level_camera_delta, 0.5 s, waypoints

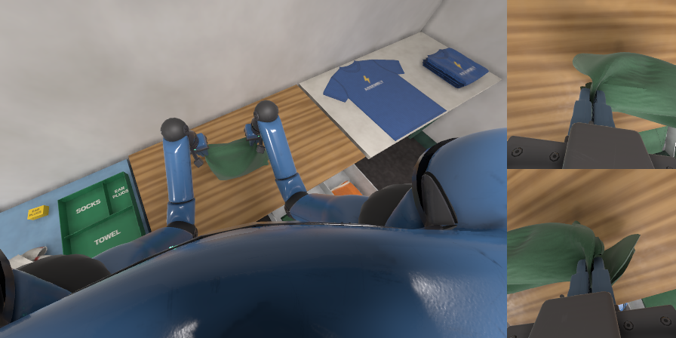R -2 651 441, -18 97 17, 96 14 24, 8. L -209 651 389, 12 96 24, 95 -18 24, 7. Base. Camera 1083, 0 90 43, 100 0 0

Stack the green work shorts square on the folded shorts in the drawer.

R508495492500505500496 L505496501500505500499 B500500500
